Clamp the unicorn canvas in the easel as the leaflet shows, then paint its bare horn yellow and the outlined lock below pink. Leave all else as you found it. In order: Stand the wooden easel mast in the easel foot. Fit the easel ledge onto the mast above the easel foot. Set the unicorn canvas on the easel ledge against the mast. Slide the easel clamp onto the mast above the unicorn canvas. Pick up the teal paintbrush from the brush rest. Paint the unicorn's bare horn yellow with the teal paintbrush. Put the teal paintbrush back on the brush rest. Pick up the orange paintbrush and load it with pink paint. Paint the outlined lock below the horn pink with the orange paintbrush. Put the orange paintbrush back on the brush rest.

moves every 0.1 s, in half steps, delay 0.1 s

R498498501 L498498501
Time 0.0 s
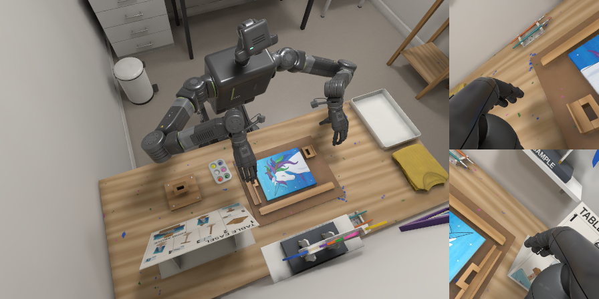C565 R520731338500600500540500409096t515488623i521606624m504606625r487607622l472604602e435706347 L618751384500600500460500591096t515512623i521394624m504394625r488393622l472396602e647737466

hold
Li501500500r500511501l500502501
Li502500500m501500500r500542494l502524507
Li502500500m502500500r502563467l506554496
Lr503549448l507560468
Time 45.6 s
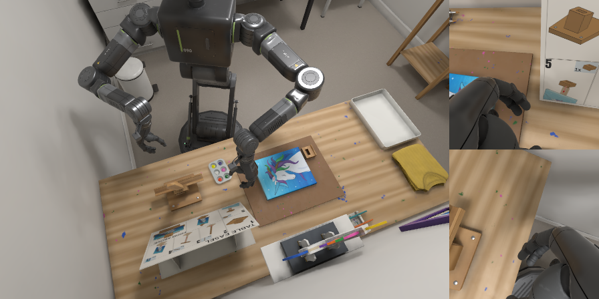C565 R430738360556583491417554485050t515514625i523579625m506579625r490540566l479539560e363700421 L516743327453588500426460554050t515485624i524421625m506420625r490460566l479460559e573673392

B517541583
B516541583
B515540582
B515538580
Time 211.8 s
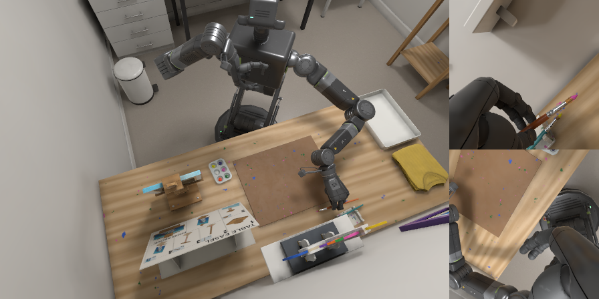C565 R529671399594530512472594482073t515503624i524590626m506590625r490541566l479540559e442685429 L616765302529588463480543588004t515463624i524444625m506444625r490457556l478458551e650734401

L577518437519484528500
L578516439521486527500
L572514442520488525500
L544508464512492516500
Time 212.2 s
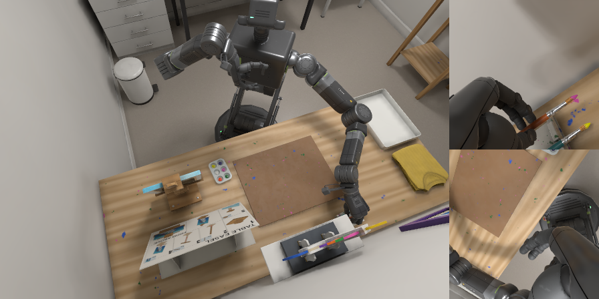C565 R529671399594530512472594482073t515503624i524590626m506590625r490541566l479540559e442685429 L631769289513597480463524590004t515463624i524444625m506444625r490457556l478458551e645734397

L516500488
hold
L498494504
hold
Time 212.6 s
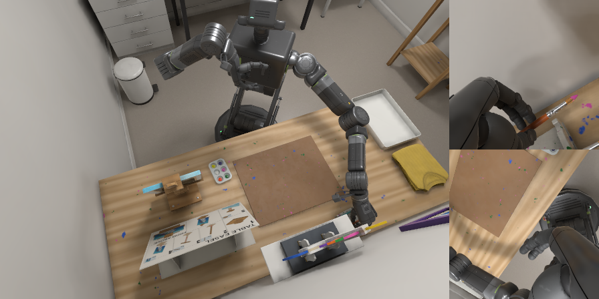C565 R529671399594530512472594482073t515503624i524590626m506590625r490541566l479540559e442685429 L635770286509598484460519590004t515463624i524445625m506444625r490457556l478458551e641734393

hold
hold
L495498503
hold
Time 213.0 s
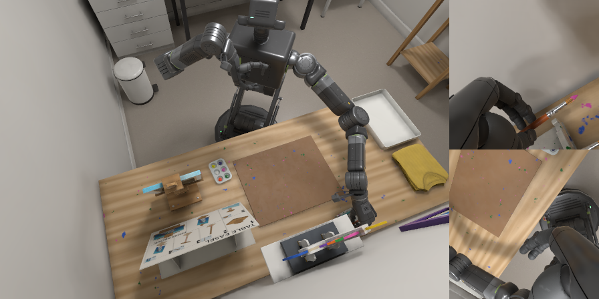C565 R529671399594530512472594482073t515503624i524590626m506590625r490541566l479540559e442685429 L635770286509598483460519590004t515463624i524445625m506444625r490457556l478458551e641734393

hold
hold
L498512501499500498500
L498526501501498497500
L498532501502498496500
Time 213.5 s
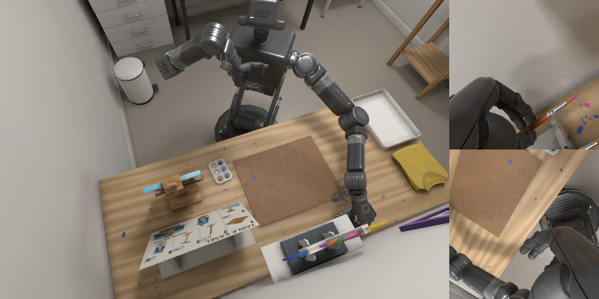C565 R529671399594530512472594482073t515503624i524590626m506590625r490541566l479540559e442685429 L635771286509598483460519590004t515463624i524444625m506444625r490457556l478458551e641735393

L498524501
L498518501499500498500e497502499
L499514503
hold
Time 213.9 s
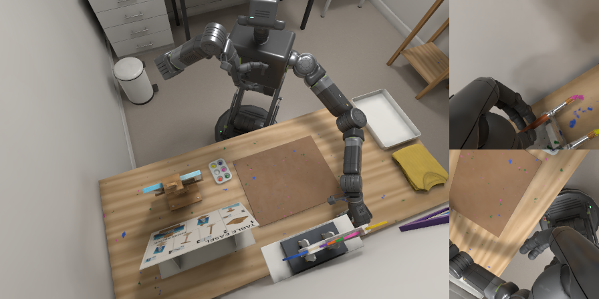C565 R529671399594530513472594482073t515503624i524590626m506590625r490541566l479540559e442685429 L634777286511598484460519590004t515463624i524445625m506444625r490457556l478458551e640737393

R498498504500502500500
hold
hold
R499498503
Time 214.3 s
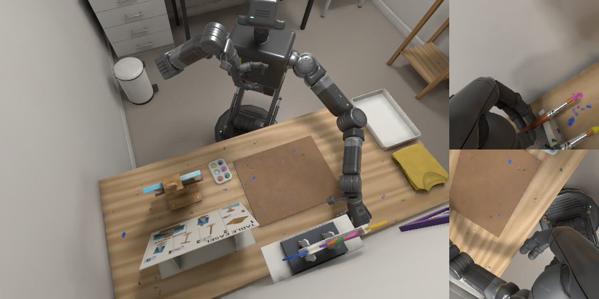C565 R529671399595530512472594482073t515503624i524590626m506590625r490541566l479540559e442685429 L635779286512598484460519590004t515463624i524444625m506444625r490457556l478458551e640736393

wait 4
Lt500496499i499503499m500502499
L499496503t501500500i500501500m500501500
Lt500501500i500499500m500499500
Lt500501500i500498500m500498500
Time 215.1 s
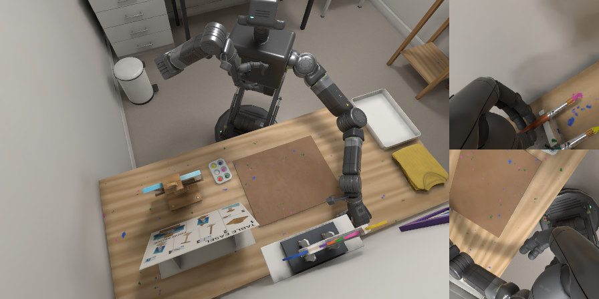C565 R529671399595530512472594482073t515503624i524590626m506590625r490541566l479540559e442685429 L635779286511598484460519590005t515465624i524444626m506444625r490457556l478458551e640736393

Lt500502500i500497500m500497500
Lt500502500i500497500m500497500
Lt500505500i500493500m500493500r500502503l500501503
Lr500503504
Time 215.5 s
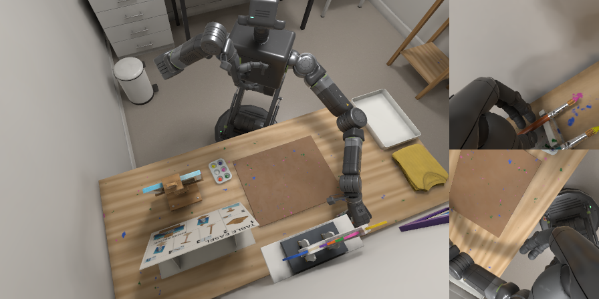C565 R529671399595530512472594482073t515503624i524590626m506590625r490541566l479540559e442685429 L635779286511598484460519590010t515467624i524441626m506441625r490457556l478458551e640736393

Lr500503504l501502506
Lr500501505l501501503
L499484503r500500504
L499464503r500499503l500500502
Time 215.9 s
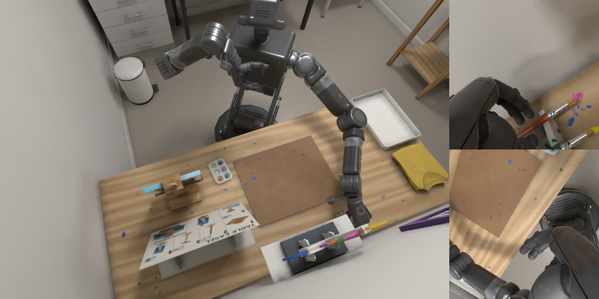C565 R529671399595530512472594482073t515503624i524590626m506590625r490541566l479540559e442685429 L635779286511598484460519590020t515471624i524435626m506435625r490460561l479461556e640736393

L499438503r500500502
L499422503r500500502
L499408503l500500502
L499400503
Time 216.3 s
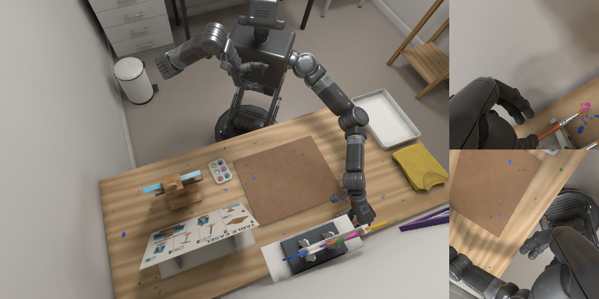C565 R529671399595530512472594482073t515503624i524590626m506590625r490541566l479540559e442685429 L635769286511598484460519590020t515471624i524435626m506435625r490460565l478461558e641733392

L499416503
L499456503
Ll501500500
hold
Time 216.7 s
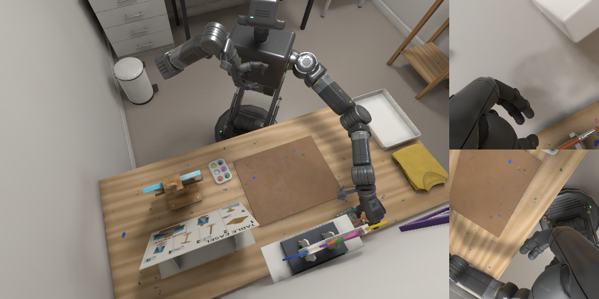C565 R529671399595530512472594482073t515503624i524590626m506590625r490541566l479540559e442685429 L635753286511598484460519590020t515471624i524435626m506435625r490460566l478461559e640729391

L499496503
L496496509
L484496540
L475496574e550494544
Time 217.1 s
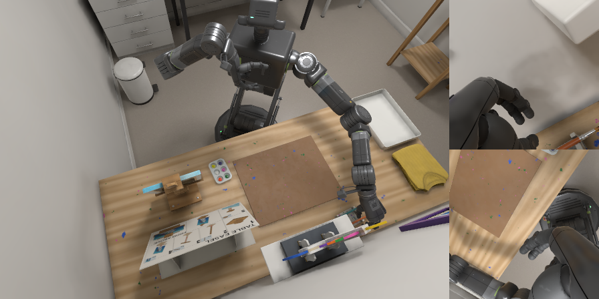C565 R529671399595530512472594482073t515503624i524590626m506590625r490541566l479540559e442685429 L635754286511598484460519590020t515471624i524435626m506435625r490460566l479461559e641729391

L468496594e560488557
L469496599e554482554
L468498597e547478551
L470498589e542470547
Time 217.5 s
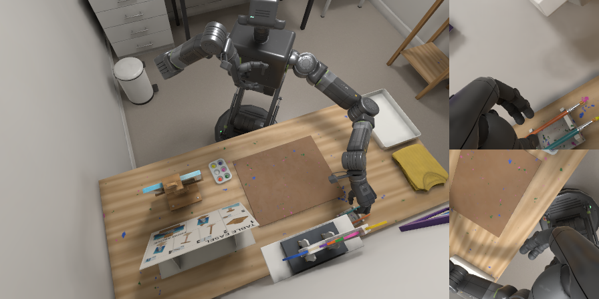C565 R529671399595530512472594482073t515503624i524590626m506590625r490541566l479540559e442685429 L629753303512598483460520589020t515471624i524435626m506435625r490460566l479461559e651727401

L480498559e524480528
L491498527
hold
hold
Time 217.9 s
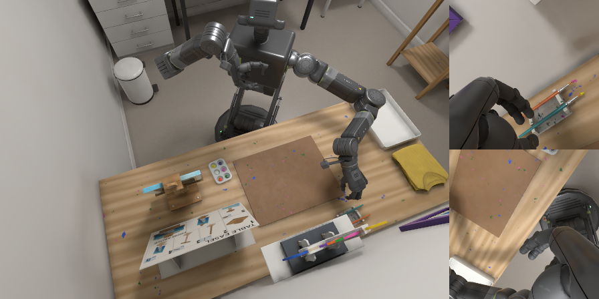C565 R529671399595530512472594482073t515503624i524590626m506590625r490541566l479540559e442685429 L625753315512598483460520589020t515471624i524435626m506435625r490460566l479461559e657723408

hold
hold
hold
hold
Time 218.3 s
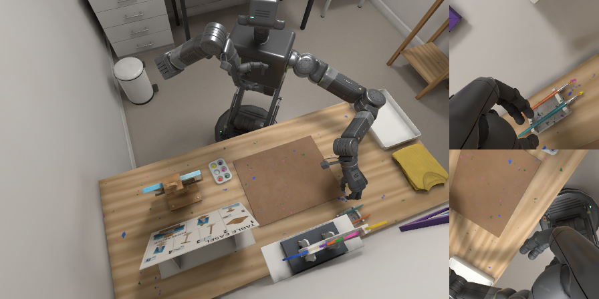C565 R529671399595530512472594482073t515503624i524590626m506590625r490541566l479540559e442685429 L625754315511598484460519590020t515471624i524435626m506435625r490460566l479461559e657723408

hold
hold
hold
hold
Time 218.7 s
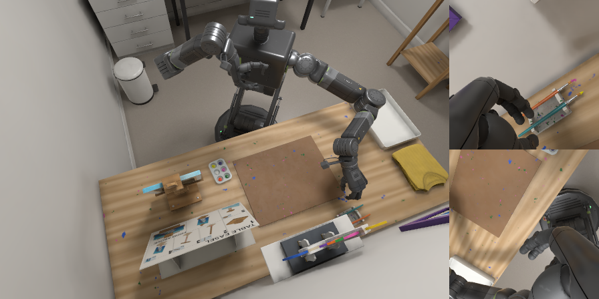C565 R529671399595530512472594482073t515503624i524590626m506590625r490541566l479540559e442685429 L625754315511598484460519590020t515471624i524435626m506435625r490460566l479461559e657723408

hold
hold
hold
hold
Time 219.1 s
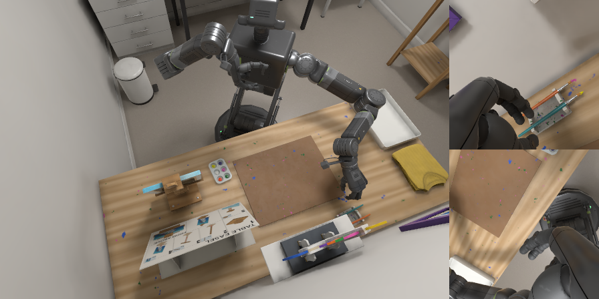C565 R529671399595530512472594482073t515503624i524590626m506590625r490541566l479540559e442685429 L625754315511598484460519590020t515471624i524435626m506435625r490460566l479461559e657723408

done
